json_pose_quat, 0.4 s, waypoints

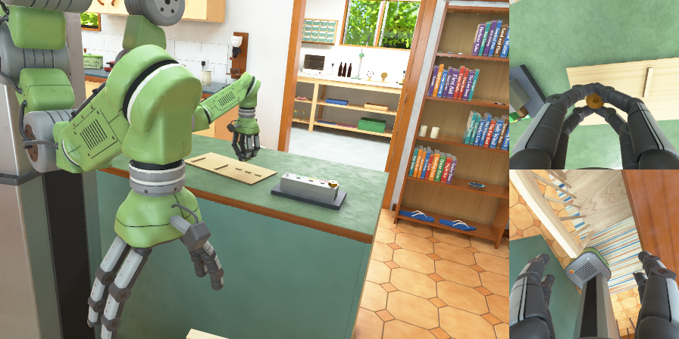R 328 -372 166, 2 -1 -100, -62 -79 -1, 126, tips 18 -74 147, 18 74 147, -18 74 147, -18 -74 147. L 293 494 87, 4 5 -100, -84 54 0, 0, tips 19 4 145, 18 -3 145, -18 -5 146, -18 7 146. Base. Camera 472 -724 474, -11 94 -33, 99 14 8
{"right": {"position": [0.328, -0.372, 0.166], "rotation": [0.001, -0.945, 0.327, -0.011], "gripper": 0.126, "thumb": [0.018, -0.074, 0.147], "index": [0.018, 0.074, 0.147], "middle": [-0.018, 0.074, 0.147], "ring": [-0.018, -0.074, 0.147]}, "left": {"position": [0.293, 0.494, 0.087], "rotation": [0.029, -0.477, 0.878, 0.014], "gripper": 0.000, "thumb": [0.019, 0.004, 0.145], "index": [0.018, -0.003, 0.145], "middle": [-0.018, -0.005, 0.146], "ring": [-0.018, 0.007, 0.146]}, "base": [0.000, 0.000, 0.000]}

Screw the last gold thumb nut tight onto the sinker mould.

{"right": {"rotation": [0.002, -0.945, 0.327, -0.011]}, "left": {"position": [0.347, 0.467, 0.106], "rotation": [0.064, -0.706, 0.705, 0.001], "thumb": [0.018, -0.003, 0.141], "index": [0.018, 0.010, 0.138], "middle": [-0.018, 0.009, 0.138], "ring": [-0.018, -0.008, 0.138]}}
